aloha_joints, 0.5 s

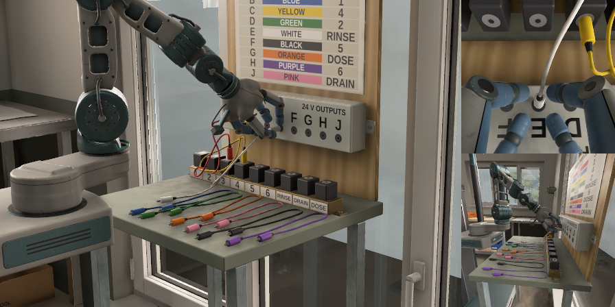R joints -12 45 -7 142 -25 0 -68, 629 -57 163, 77 1 -64, 45 71 55, 34, tips 0 -27 158, 27 0 158, 0 26 157, -26 0 158. Torso joints 577. Base. Camera -643 -1367 523, 64 73 -23, 75 -66 -2
[-0.210, 0.781, -0.128, 2.484, -0.438, 0.002, -1.179, 0.21, 0.000, -0.027, 0.158, 0.027, 0.000, 0.158, 0.000, 0.026, 0.157, -0.026, 0.000, 0.158, 0.577, 0.000, 0.000, 0.000]

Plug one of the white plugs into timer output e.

[-0.273, 0.886, -0.088, 2.470, -0.468, -0.008, -1.218, 0.21, 0.000, -0.027, 0.157, 0.026, 0.000, 0.158, 0.000, 0.026, 0.157, -0.026, 0.000, 0.158, 0.577, 0.000, 0.000, 0.000]
